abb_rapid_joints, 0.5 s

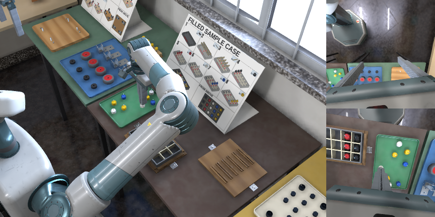R joints 119 15 -104 91 -62 84 -100, 578 -5 56, 0 0 -100, 14 99 0, 2. L joints 14 136 6 98 138 -102 10, 352 505 276, 0 0 -100, 0 100 0, 128. Torso joints 378. Base. Camera -54 -776 1093, 47 49 -74, 71 -70 -1
T_ROB_R: MoveAbsJ [119.3,14.7,-103.6,91.3,-62.0,84.3,-100.1], vmax, fine, tool0;
T_ROB_R: g_MoveTo 1.6;
T_ROB_L: MoveAbsJ [14.1,135.6,5.8,97.7,138.3,-102.3,9.8], vmax, fine, tool0;
T_ROB_L: g_MoveTo 128.0;
Set_torso [378.1];
Set_base [0.0,0.0,0.0];

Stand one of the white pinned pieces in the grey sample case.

T_ROB_R: MoveAbsJ [123.4,26.8,-104.0,101.3,-60.8,86.5,-102.0], vmax, fine, tool0;
T_ROB_R: g_MoveTo 0.0;
T_ROB_L: MoveAbsJ [14.1,135.5,5.7,97.8,138.2,-102.3,9.8], vmax, fine, tool0;
Set_base [0.0,0.1,0.0];
